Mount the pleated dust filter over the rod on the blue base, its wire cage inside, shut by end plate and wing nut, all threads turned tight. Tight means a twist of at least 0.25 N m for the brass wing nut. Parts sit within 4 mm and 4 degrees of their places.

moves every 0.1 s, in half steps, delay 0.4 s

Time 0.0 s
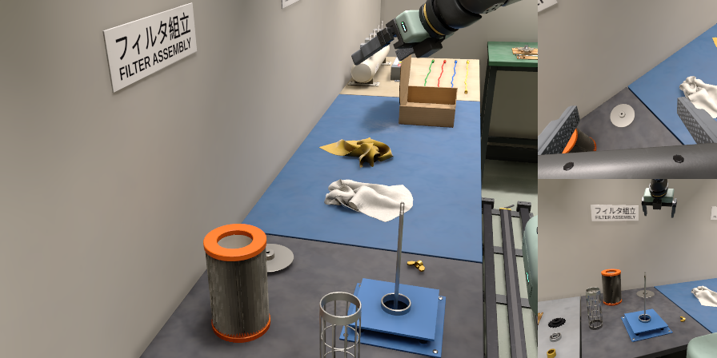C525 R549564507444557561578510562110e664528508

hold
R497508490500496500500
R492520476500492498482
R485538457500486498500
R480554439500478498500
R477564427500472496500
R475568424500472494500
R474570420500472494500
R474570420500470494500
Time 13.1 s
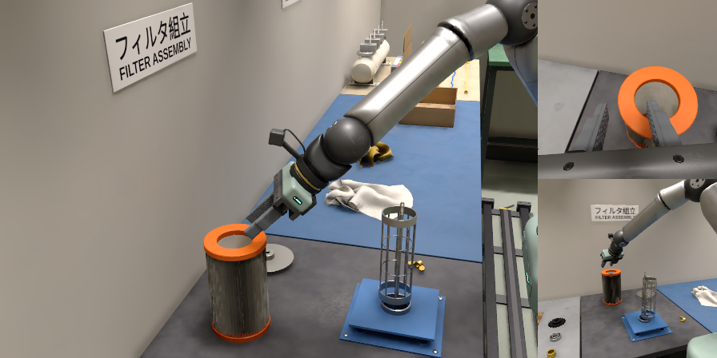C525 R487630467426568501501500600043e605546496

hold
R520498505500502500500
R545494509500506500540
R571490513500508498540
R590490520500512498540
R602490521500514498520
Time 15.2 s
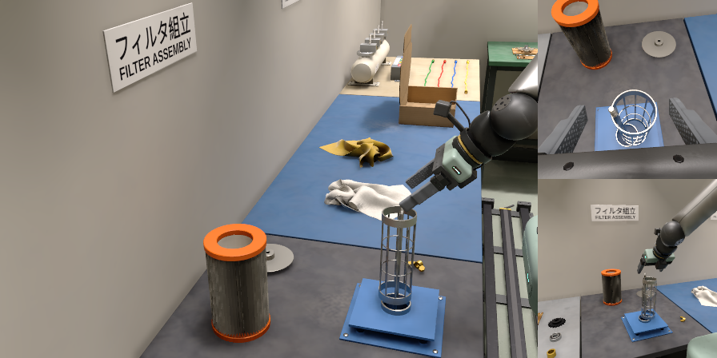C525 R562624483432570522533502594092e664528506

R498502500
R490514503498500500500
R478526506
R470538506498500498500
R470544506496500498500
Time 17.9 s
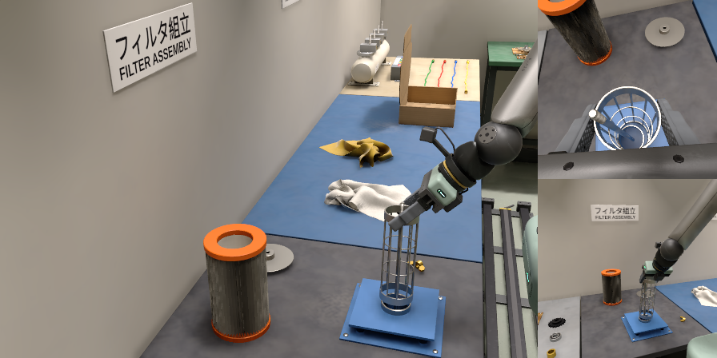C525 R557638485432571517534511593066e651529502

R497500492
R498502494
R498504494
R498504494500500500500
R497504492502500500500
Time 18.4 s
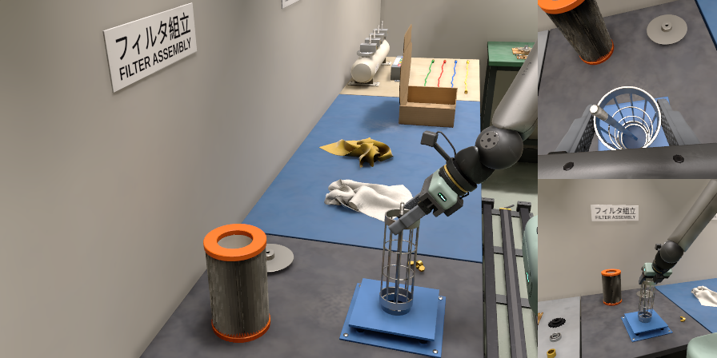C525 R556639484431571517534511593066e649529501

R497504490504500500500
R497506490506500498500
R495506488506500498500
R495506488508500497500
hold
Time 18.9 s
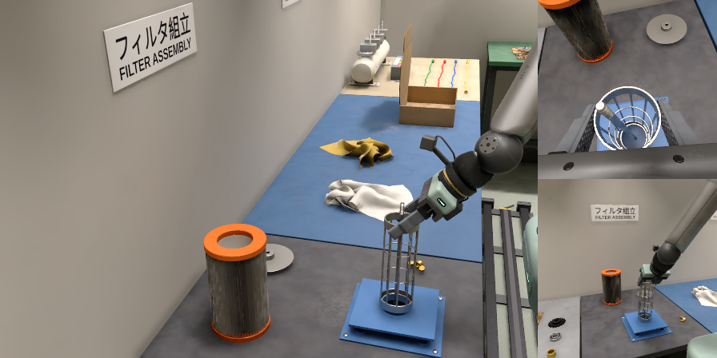C525 R556641482432571519534508594066e645529499

hold
hold
R500502500500500500520
hold
hold
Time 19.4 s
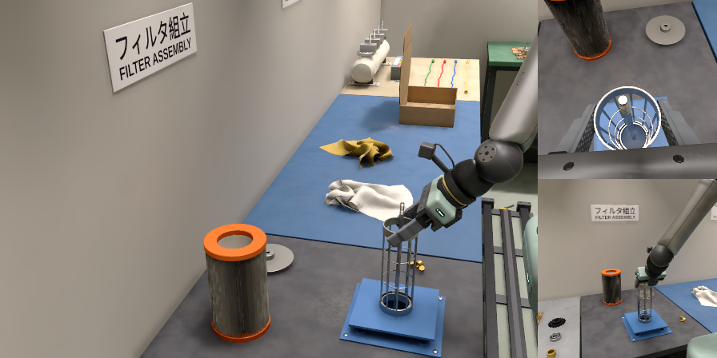C525 R555642480434571524534501594066e642530497

hold
R502490502500498500500
R504470502
R502446500500498500500
R498424498502496500500
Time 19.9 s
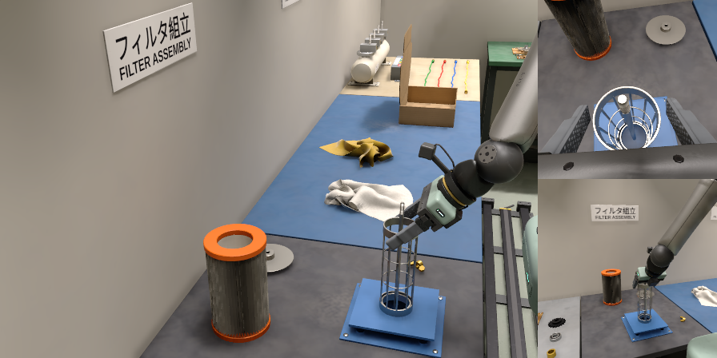C525 R555642480434571523534501594086e642530497

R480418495502494502500
R451428491500494502500
R423450485500494500500
R405472483500492502500
R394490481502492502460
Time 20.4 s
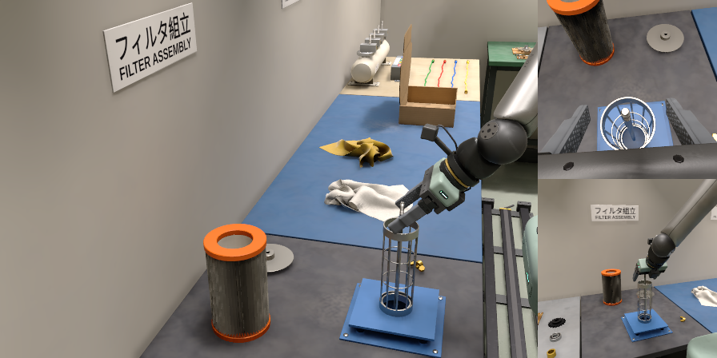C525 R555629480433571522532501595086e654528502

R392502480502494502460
R392510480500494502474
R394516481500492504500
R394520479500492504500
R396524479500492502500
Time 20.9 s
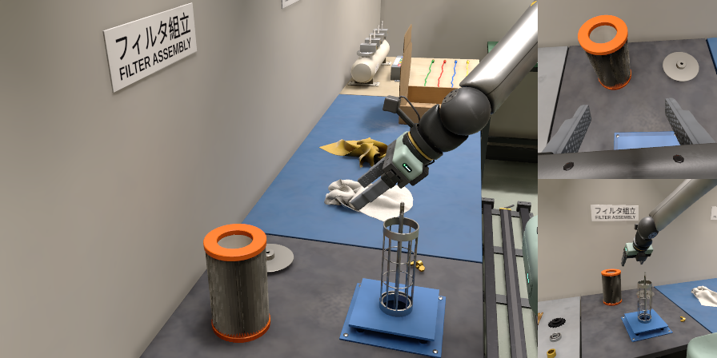C525 R534619476431570518526500597068e643530499

R398526481500492502500
R402528481500494504500e422548479
R419526482500494504500e436544480
R443520486500494502500
R466512494
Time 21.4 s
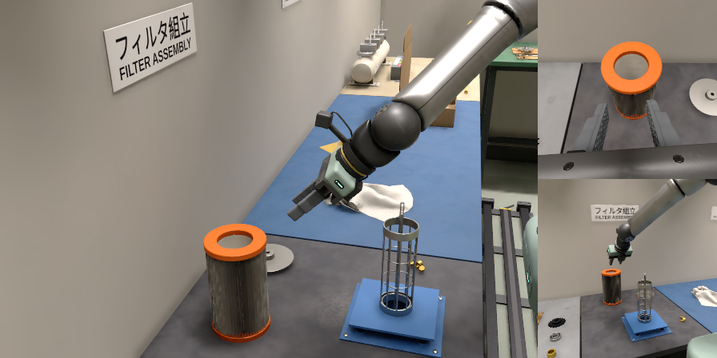C525 R502624470429569514519500598042e614541494

hold
hold
hold
hold
R490514501
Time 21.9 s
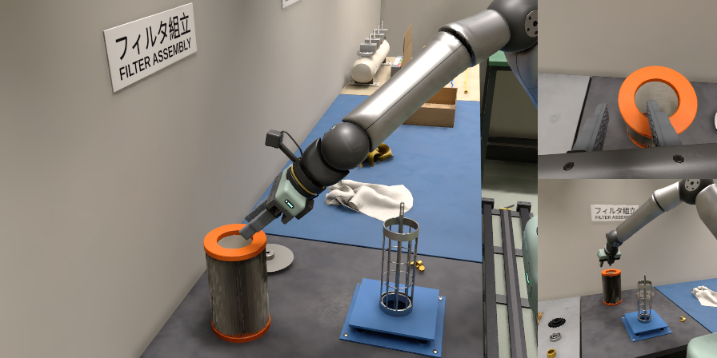C525 R486629466427568511515500599042e603548491

R480528503
R472540504
R472542504
R474536504
R480528503
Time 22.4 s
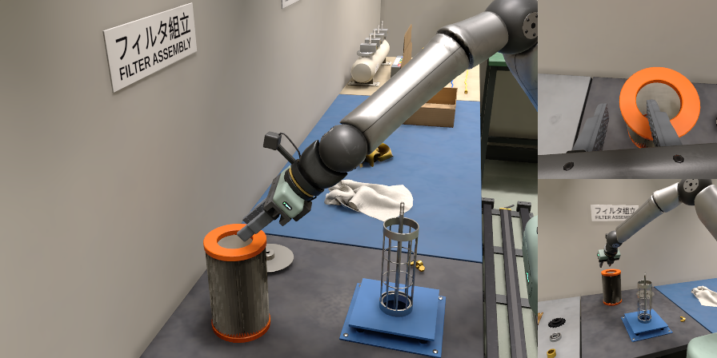C525 R485630466427568511515500599042e602549491

R486520503
R488518501
R492510501
hold
hold
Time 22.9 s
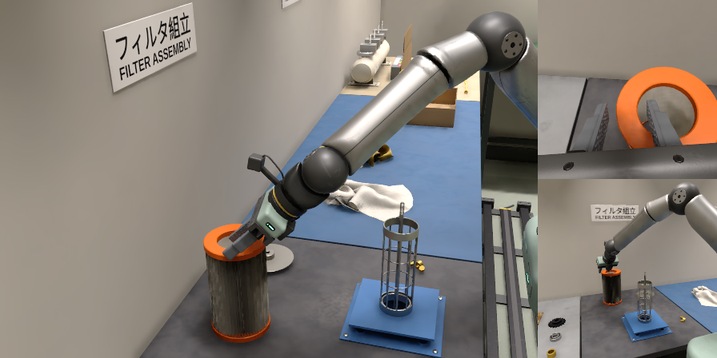C525 R478641468427568511515500599042e594557489

R500500500500500500474
hold
hold
hold
hold
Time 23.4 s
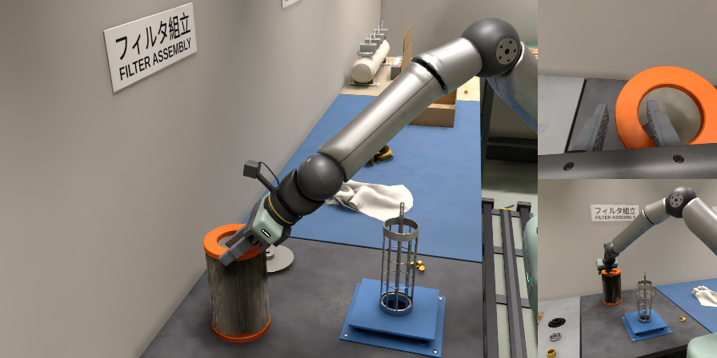C525 R476643468427568511515500599042e593558488

hold
R500484500
R500464500
R502438500
R506420502
R510402501502500502500
R516392501
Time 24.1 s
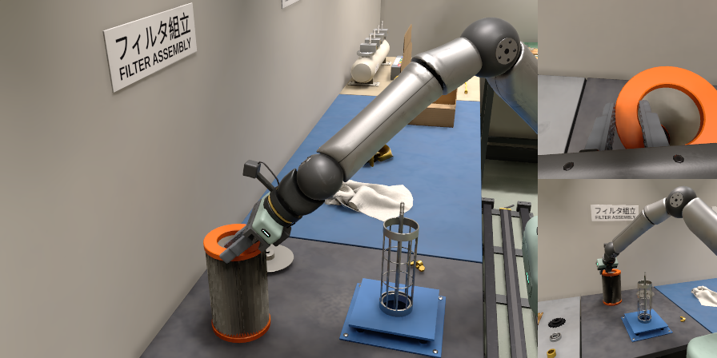C525 R476642468427568511515500599026e593558489

R526392498
R534394500502502502490
R546398501
R554404500500500500500
R564410499500500500500
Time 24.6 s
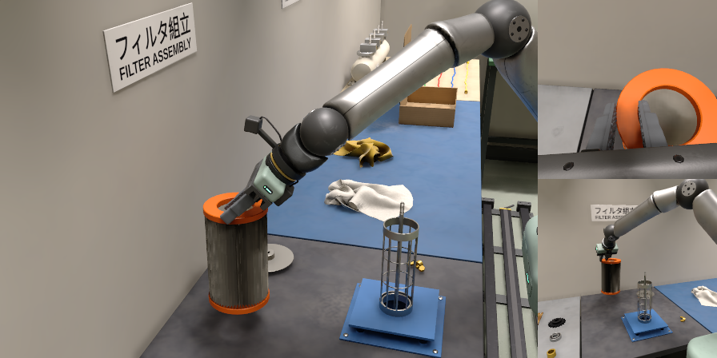C525 R478620468427568511515500599024e600550495

R574416499
R584426498
R590436502500502502500
R596446501
R600452501502502500500
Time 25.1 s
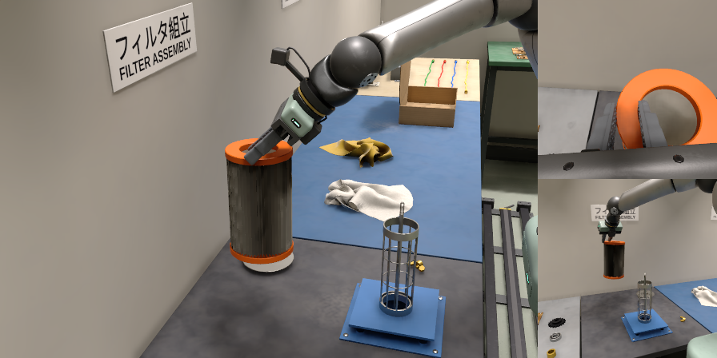C525 R492593468428568512516500599024e615539499

R604462501
R606472499
R608478498
R604484501500502500500
R590492502
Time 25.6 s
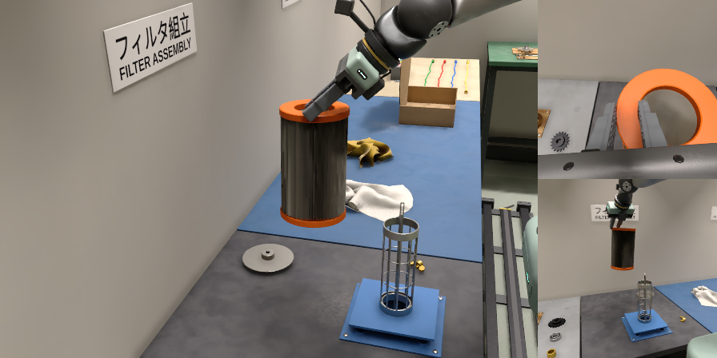C525 R520575468427568513518500598024e646529501

R574496501
R554500500
R538500499
R518500501
hold
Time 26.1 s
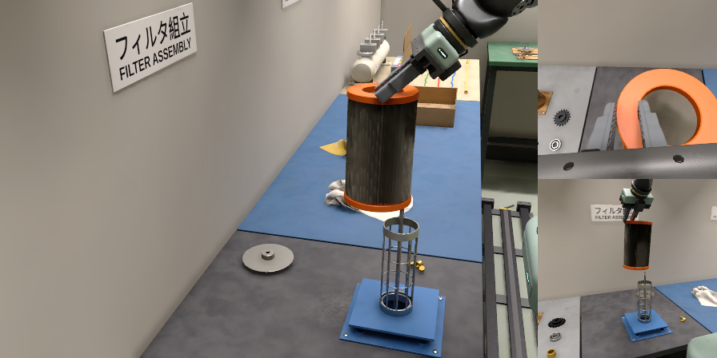C525 R545571468427568513518501598024e668529503

hold
hold
R502510500506500500500
R502524504510500497500
R505530514504502498500
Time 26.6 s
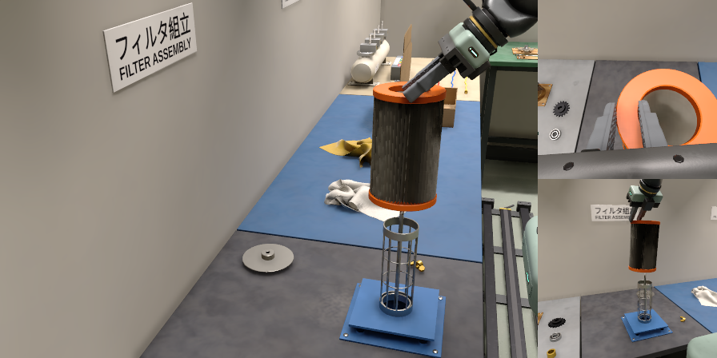C525 R554571468428568513518501598024e676530504

R508532526492500501500
R511530535486500503500
R509528537486500503500
R506522530488500503500
R506516522492500501500
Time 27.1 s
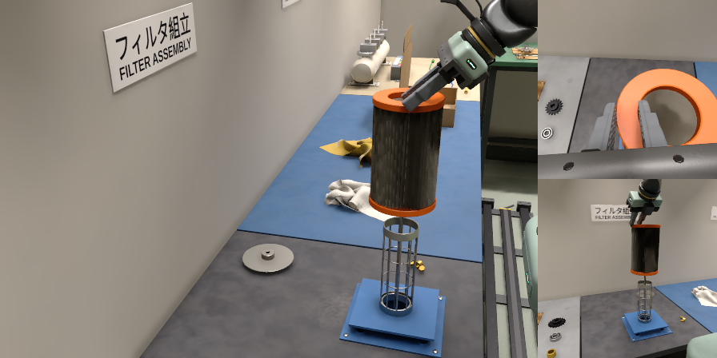C525 R554576469429568516519497598024e676530503

R505514512
R502512502500500500500
R500508494
R499502490
R497500486
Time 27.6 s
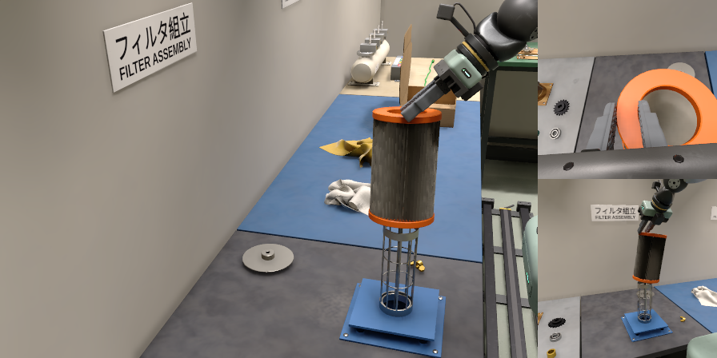C525 R556583478427568506518511598024e683531506

R497500488
R499502492
R502504496
R500506496502500500500
R497508492506500500500
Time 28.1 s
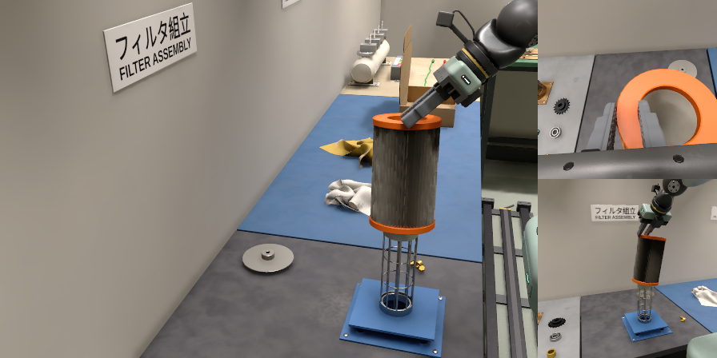C525 R556585476427568506518511598024e682531505

R497510482510500499500
R496510474516500497500
R496512472518500497500
R496512474516500497500
R499506484510500499500
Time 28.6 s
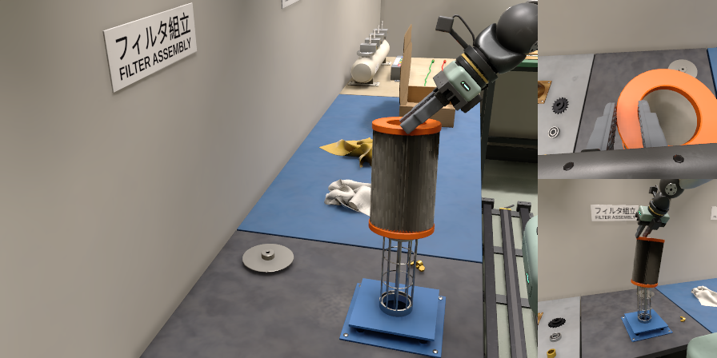C525 R555587474427568508518509598024e680530504

R498502494504500500500
R500498500502500500500
hold
R502500502
R502514502502500500500
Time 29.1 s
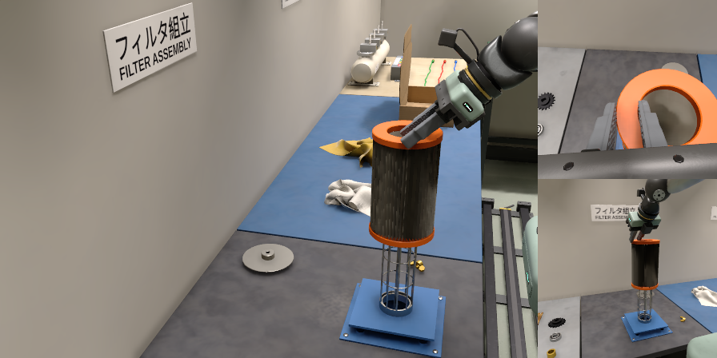C525 R554590467429568517519495598024e672529501

R502532500
R500554500
R500568500
R502580500
R502584500
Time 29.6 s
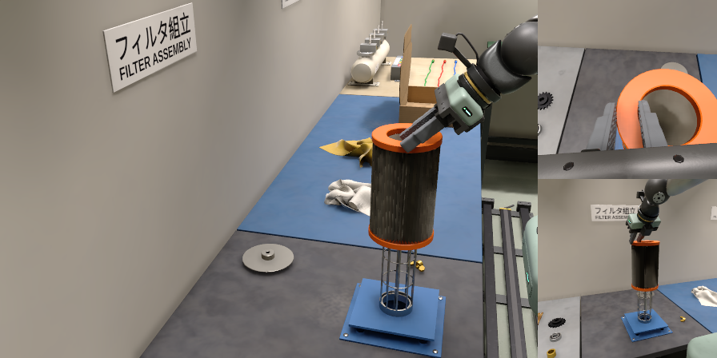C525 R554594468429568518519494598024e671529501

R502584502
R502582502
R502572500
R502560500
R502544500502500500500
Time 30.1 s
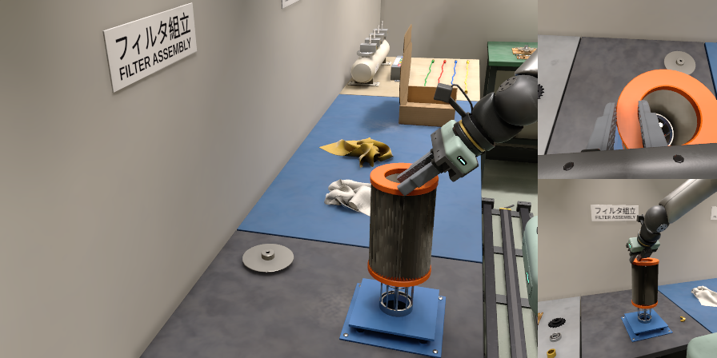C525 R554614467428568517519495598024e663528500

R502532500
R502522500
R500518500
hold
R500504502500500500514
